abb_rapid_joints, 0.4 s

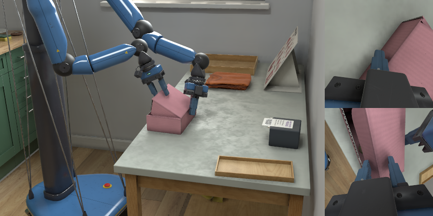R joints -38 6 100 -13 -83 -60, 480 34 888, 42 5 -91, 90 10 42, 40. L joints -7 36 41 26 -75 -52, 615 54 817, -1 -42 -91, -80 -54 26, 0. Torso joints 736. Base. Camera 1263 -1583 1530, -40 84 -37, 90 43 -3
T_ROB_R: MoveAbsJ [-37.8,5.6,99.5,-12.7,-83.5,-59.8], vmax, fine, tool0;
T_ROB_R: g_MoveTo 39.8;
T_ROB_L: MoveAbsJ [-7.2,35.7,41.1,25.7,-75.4,-52.5], vmax, fine, tool0;
T_ROB_L: g_MoveTo 0.0;
Set_torso [736.3];
Set_base [0.0,0.0,0.0];

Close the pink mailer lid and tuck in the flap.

T_ROB_R: MoveAbsJ [-38.7,3.4,97.3,-14.6,-77.0,-57.5], vmax, fine, tool0;
T_ROB_R: g_MoveTo 42.5;
T_ROB_L: MoveAbsJ [-7.4,35.6,40.5,25.8,-75.0,-52.4], vmax, fine, tool0;
T_ROB_L: g_MoveTo 0.1;
Set_base [0.0,-0.1,0.0];
